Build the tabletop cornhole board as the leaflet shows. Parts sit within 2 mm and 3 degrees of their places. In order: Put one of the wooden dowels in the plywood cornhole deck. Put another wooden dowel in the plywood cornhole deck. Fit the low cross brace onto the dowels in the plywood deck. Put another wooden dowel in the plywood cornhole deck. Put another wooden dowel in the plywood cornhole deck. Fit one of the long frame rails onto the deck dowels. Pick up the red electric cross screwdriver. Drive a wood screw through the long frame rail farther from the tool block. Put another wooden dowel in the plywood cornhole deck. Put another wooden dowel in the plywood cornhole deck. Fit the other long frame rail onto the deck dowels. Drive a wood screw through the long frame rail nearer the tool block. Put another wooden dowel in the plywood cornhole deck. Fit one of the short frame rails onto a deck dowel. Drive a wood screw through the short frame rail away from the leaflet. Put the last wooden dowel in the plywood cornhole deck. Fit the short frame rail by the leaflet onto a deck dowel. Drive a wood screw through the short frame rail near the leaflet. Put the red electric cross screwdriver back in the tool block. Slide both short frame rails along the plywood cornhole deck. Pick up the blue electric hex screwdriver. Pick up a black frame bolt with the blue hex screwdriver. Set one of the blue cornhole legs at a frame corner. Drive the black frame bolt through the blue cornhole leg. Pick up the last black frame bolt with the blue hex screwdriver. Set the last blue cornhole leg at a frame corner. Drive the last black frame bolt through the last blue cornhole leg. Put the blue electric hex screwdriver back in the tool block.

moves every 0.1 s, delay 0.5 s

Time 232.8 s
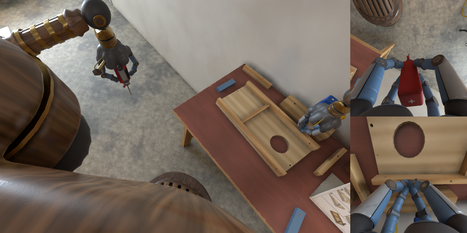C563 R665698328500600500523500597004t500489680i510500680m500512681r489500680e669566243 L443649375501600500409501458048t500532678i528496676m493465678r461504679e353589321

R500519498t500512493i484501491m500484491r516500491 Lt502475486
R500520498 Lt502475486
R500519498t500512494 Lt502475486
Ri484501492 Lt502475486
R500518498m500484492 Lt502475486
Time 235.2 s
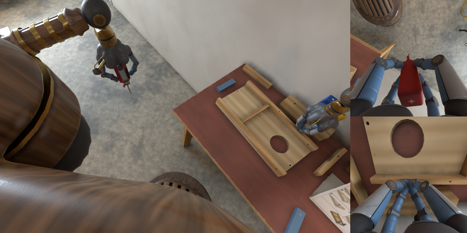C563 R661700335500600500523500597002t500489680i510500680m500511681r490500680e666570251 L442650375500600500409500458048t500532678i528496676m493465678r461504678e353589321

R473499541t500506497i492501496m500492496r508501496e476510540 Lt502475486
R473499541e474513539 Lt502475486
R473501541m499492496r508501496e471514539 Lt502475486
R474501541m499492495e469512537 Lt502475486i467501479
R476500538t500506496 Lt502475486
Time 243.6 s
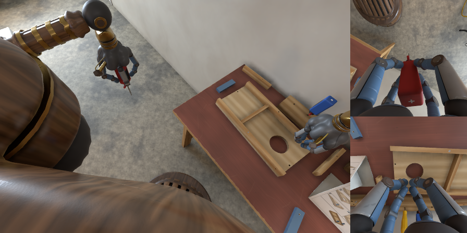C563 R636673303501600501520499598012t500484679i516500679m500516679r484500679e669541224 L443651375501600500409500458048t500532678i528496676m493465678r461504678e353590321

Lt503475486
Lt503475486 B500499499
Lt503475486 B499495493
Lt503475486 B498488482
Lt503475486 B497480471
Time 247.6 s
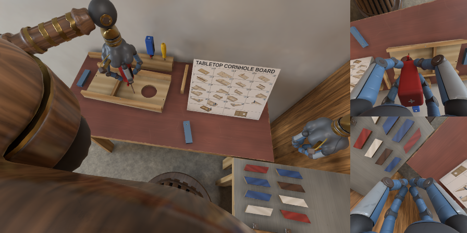C563 R631670300500600499519501598012t500484679i516500679m500516679r484500679e669539223 L450651382501600500409501459048t500532678i528496676m493465678r461504678e359590331

L538497533502503500500t503475486e538495535
L538497534502503500500t503474486e539493532
L538499534502503499500t503474486e541497529
L538498534502503499500t503475486e542496527
L539498533502503500500t503475486e544493526
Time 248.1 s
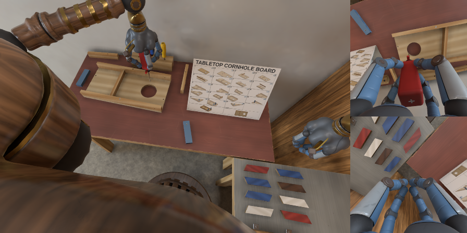C563 R631668299500600499519501598012t500484679i516500679m500516679r484500679e668538222 L471649400500600500406500465048t500532678i528496676m493465678r461504678e378587353

L539499532502504500500t503475486e547495524
L541501529502504500500t503474486e548497521
L544504524502503499500t503474486e548498518
L546507518502503499500t503475486e549501515
L546510513502503500500t503475486e549502512
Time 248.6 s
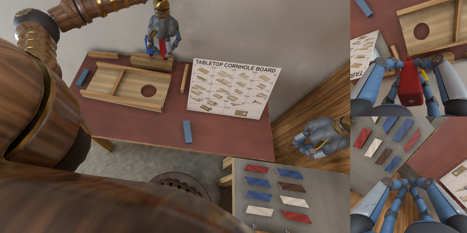C563 R631668299500600499519501598012t500484679i516500679m500516679r484500679e668538222 L493649419500600501405500470048t500532678i528496676m493465678r461504678e401584369

L547513508502503500500t503475486e549504509
L548514505502503499500t503474486e548505506
L547515503502503499500t503474486e549505504
L546516503502503500500t503475486e551506501
L537517502502502500500t503475486e543506499
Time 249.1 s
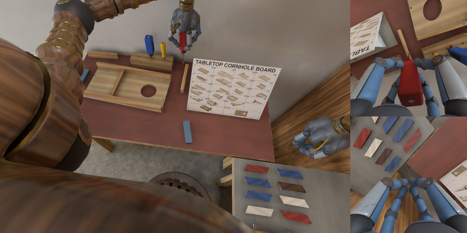C563 R631668299500600499519501598012t500484679i516500679m500516679r484500679e668538222 L518654431500600502403500477048t500532678i528496676m493465678r461504678e428583378

L521518500t503475486e527508498
L506514500t503475486e513508498
L499506500t503474486e506505499
Lt503475486e504500500
Lt503475486
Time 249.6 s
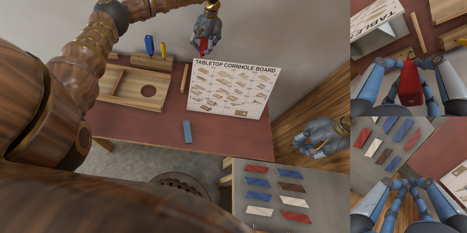C563 R631668299500600499519501598012t500484679i516500679m500516679r484500679e667538221 L544663434500600503402500482048t500532678i528496676m493465678r461504678e453586379

Lt503475486
Lt503475486
Lt503475486
Lt503475486
Lt503475486
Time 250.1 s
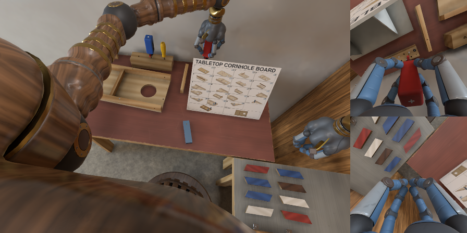C563 R631668299500600499519501598012t500484679i516500679m500516679r484500679e668538221 L546667434500600504402501482048t500532678i528496676m493465678r461504678e455588379

Lt503475486
Lt503475486
L497498499t503475486
Lt503475486
L497498500t503475486
Lt503475486
Lt503475487
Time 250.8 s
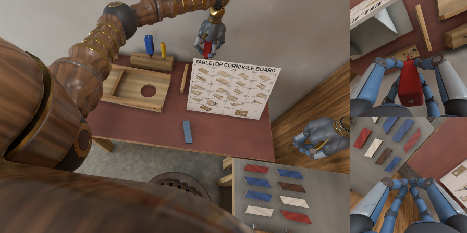C563 R631668299500600499519501598012t500484679i516500679m500516679r484500679e668538221 L546667434500600504402501482048t500532678i528496676m493465678r461504678e455588379

Lt503475487
L498499499t503475486
L497500499500499500500t503475486
L497502499t503474486
L498504499t503474486
L499506499t503475487
L499506499t503475487
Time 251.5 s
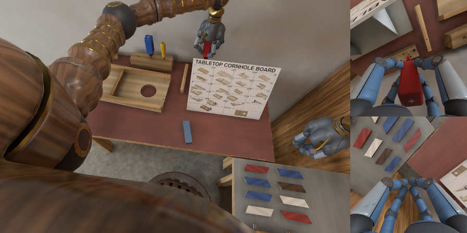C563 R631668299500600499519501598012t500484679i516500679m500516679r484500679e668538221 L545668434500600504402501482048t500532678i528496676m493465678r461504678e455588379

L499504499t503475487m503535482
Lt503475487
Lt503475487
Lt503475486
Lt503475486
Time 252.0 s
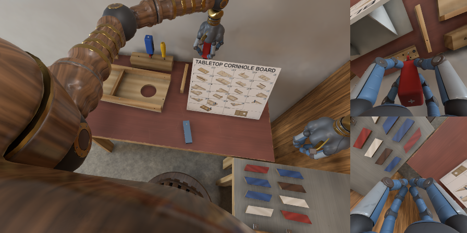C563 R631668299500600499519501598012t500484679i516500679m500516679r484500679e668538222 L545670434500600504402501481048t500532678i528496676m493465678r461504678e455589378

L498498499t503475486
L498488499t503475486
L499477499t503475487
L499470499t503475487
L496468499t503475486e499484503
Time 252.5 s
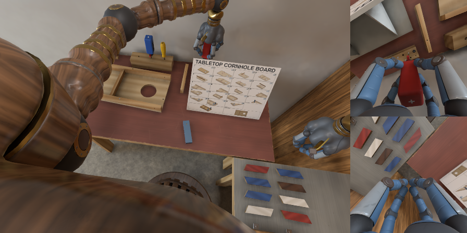C563 R631668299500600499519501598012t500484679i516500679m500516679r484500679e668538222 L545670435500600504402501481048t500532678i528496676m493465678r461504678e455590379

L489466499500499500500t503475486e495483504
L479469499499497500500t503475486e485488502
L463482500499495500500t503475487e471495500
L450495501500494500500t503475487e461501498
L445500501500493500500t503475486e457504495
